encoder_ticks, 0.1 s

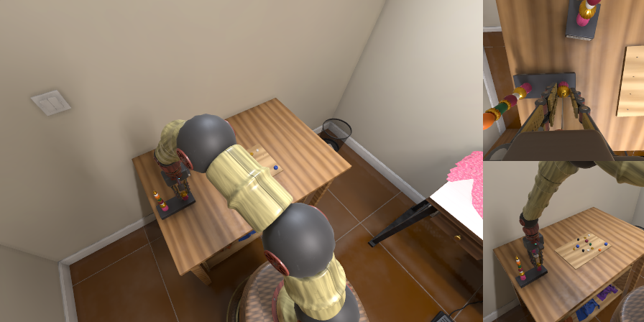R joints -34 33 34 76 0 38 12, 556 357 84, 0 0 -100, 38 -93 0, 29. Torso joints 256. Base. Camera 50 183 977, 57 -11 -81, -18 -98 0
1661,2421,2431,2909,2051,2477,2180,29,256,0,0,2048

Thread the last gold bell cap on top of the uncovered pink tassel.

1661,2421,2431,2909,2051,2477,2180,40,256,0,0,2048
